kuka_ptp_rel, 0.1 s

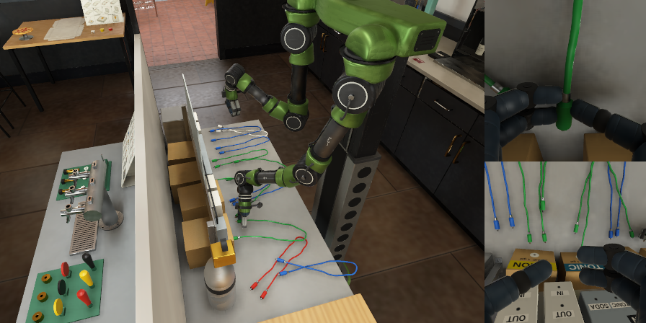R joints 37 -10 134 -18 -99 -145, 316 -420 351, 0 17 -98, -20 96 17, 23, tips 0 -21 130, 12 19 131, -12 20 131. L joints -47 10 52 -34 -86 -40, 383 6 20, 11 -1 -99, 15 99 1, 7, tips 0 13 127, 12 -10 129, -12 -13 130. Torso joints 816. Base. Camera 590 912 1229, -17 -73 -66, -97 25 -2

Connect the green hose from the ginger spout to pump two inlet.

R: GRIP(23.3)
L: PTP_REL {A1 0.30, A2 -1.37, A3 5.70, A4 0.24, A5 -3.96, A6 -2.03}
L: GRIP(0.0)
